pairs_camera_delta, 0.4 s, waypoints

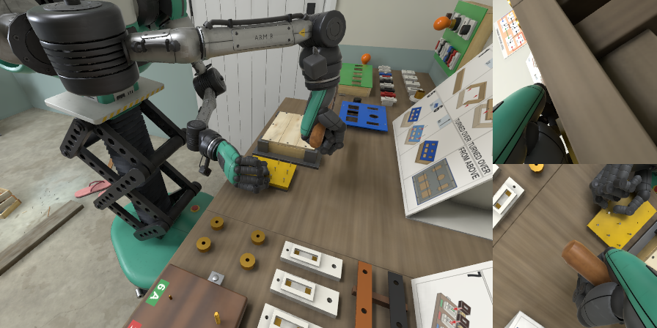R 192 -23 461, 73 66 16, -60 51 62, 0, tips 19 65 98, 21 42 63, 5 40 64, -10 36 61, -19 30 55. L 58 27 539, 99 12 4, 5 -63 78, 2, tips 18 -34 106, 18 -60 108, 6 -44 74, -10 -40 66, -21 -39 60. Base. Camera 1185, -2 -78 -62

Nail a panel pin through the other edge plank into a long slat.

R: position x=+0 y=-1 z=+0 rotation rx=+1.6 ry=+0.1 rz=-0.1 thumb thumb_x=+6 thumb_y=+16 thumb_z=-25 index index_x=+0 index_y=-1 index_z=-1 middle middle_x=+0 middle_y=+0 middle_z=-2 ring ring_x=+0 ring_y=+2 ring_z=-6 little little_x=+1 little_y=+2 little_z=-5 | L: position x=+7 y=+1 z=-1 grip=-1 thumb thumb_x=+0 thumb_y=+0 thumb_z=+0 index index_x=+0 index_y=-1 index_z=+0 middle middle_x=+0 middle_y=+0 middle_z=+0 ring ring_x=+0 ring_y=+0 ring_z=+0 little little_x=+0 little_y=+0 little_z=+0 | base forward=+0 left=+0 turn_left=+0.0
